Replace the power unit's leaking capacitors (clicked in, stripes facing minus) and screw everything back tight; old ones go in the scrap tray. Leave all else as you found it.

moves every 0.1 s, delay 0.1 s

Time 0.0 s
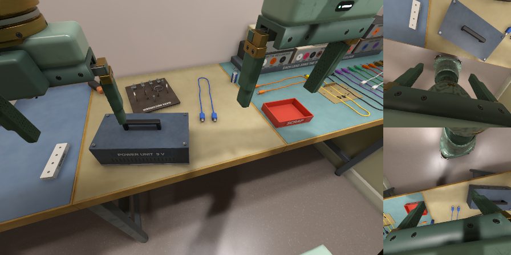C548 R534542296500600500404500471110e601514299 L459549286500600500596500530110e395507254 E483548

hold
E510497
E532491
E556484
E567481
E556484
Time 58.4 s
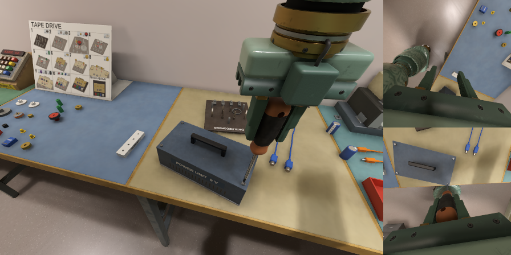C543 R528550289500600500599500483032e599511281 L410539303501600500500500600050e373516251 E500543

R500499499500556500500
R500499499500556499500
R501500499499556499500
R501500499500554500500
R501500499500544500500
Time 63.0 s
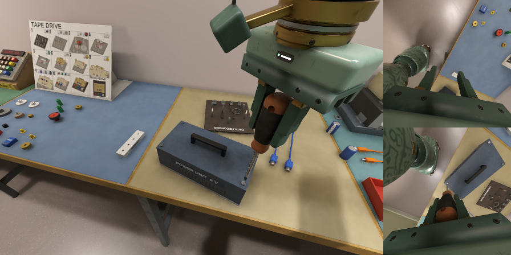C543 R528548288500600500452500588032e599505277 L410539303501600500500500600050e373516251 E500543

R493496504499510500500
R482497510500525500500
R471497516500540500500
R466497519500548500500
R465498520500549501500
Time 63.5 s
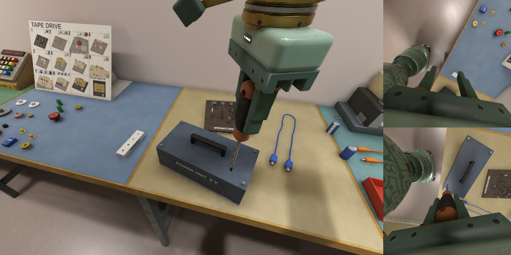C543 R520546293500600499494501600032e591503280 L410539303500600500500500600050e373516251 E500543

R465498520501549501500
R465498519501550500500
R465499519500550500500
R465500520500549500500
R466500520501549500500
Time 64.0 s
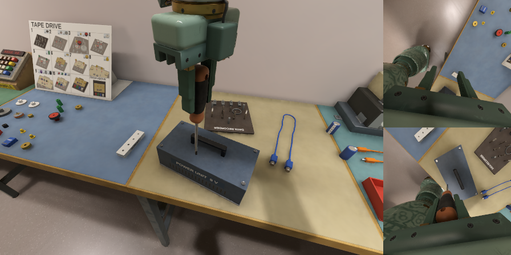C543 R501545304500600499574501567032e572503286 L410539303500600500500500600050e374516251 E500543

R466500520501550500500
R465500519501550501500
R467501519501547501500
R474502515500537500500
R483502510500526500500
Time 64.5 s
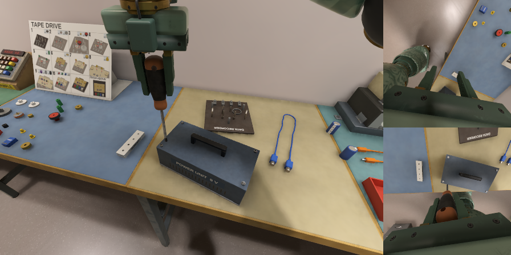C543 R485545313500600500600500495032e552505287 L410539303500600500500500600050e373516251 E500543

R492501505501513500500
R498500501501504501500
R500499499
hold
R500499499500502500500
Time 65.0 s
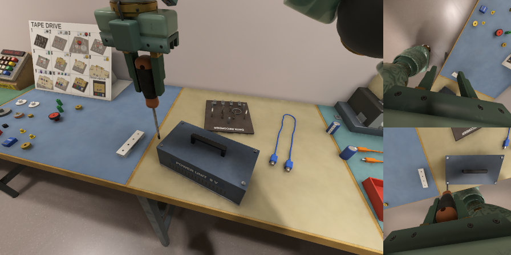C543 R481546316499600500596501471032e546506287 L410539303500600500500500600050e373516251 E500543

R501500499500511500500
R502502499500523500500
R502503499499537500500
R501503499499547500500
R500504499499552499500
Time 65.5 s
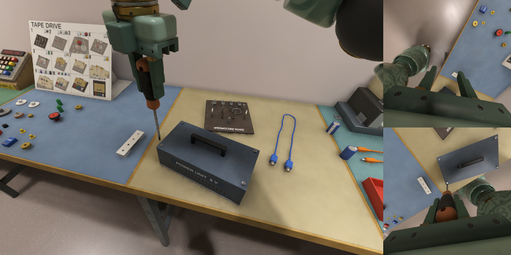C543 R481547316499600500577500436032e547507288 L410539303501600500500500600050e373516251 E500543

R500504499500554499500
R500504499500554500500e501510505
R501503499500553500500e502513506
R501503500499544500500
R500502499499532500500
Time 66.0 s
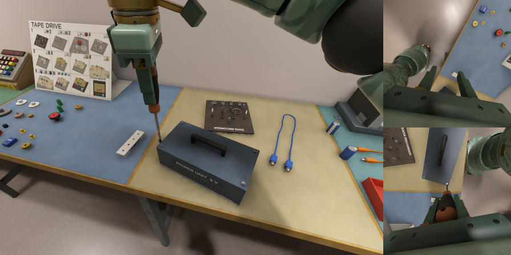C543 R481550316500600500492500400032e547512290 L410539303500600500500500600050e373517251 E500543

R500501499500517500500
hold
hold
hold
R500501500500500500500
R501504501
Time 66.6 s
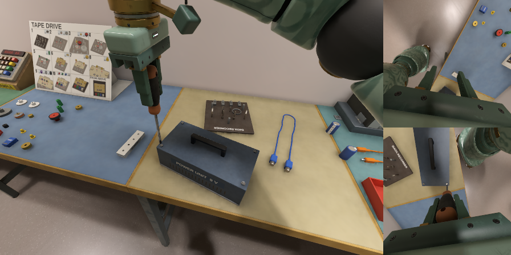C543 R481550316500600500471500404032e547513291 L410539303501600500500500600050e373517251 E500543

R501507501
R501507500500498500500
R500504499500489500500
R500503499501477500500
R500503500500462500500
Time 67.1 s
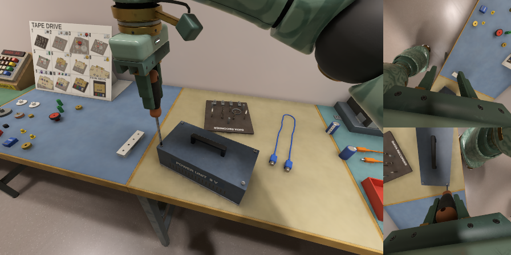C543 R481553316500600500481500402032e547515292 L410539303500600500500500600050e373517251 E500543

R499502500500450500500
R499502500500445500500
R499502499501444500500
R499502499501443500500
R499502499500443500500
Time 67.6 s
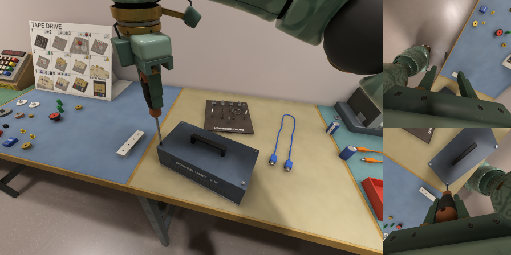C543 R481553316500600500565500424032e547512290 L410539303500600500500500600050e373517251 E500543

R500502499500443500500
R500501499500443500500
R500501499500443500500
R500501499500444500500
R500501499501444500500
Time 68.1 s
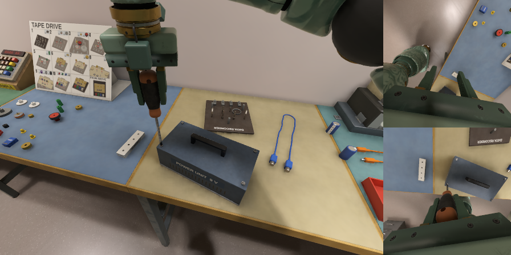C543 R481553316500600500600500506032e547509289 L410539303500600500500500600050e373517251 E500543

R500501498501444500500
R501501499500444500500
R501501499500444500500
R501501499500444500500
R501501499500443500500
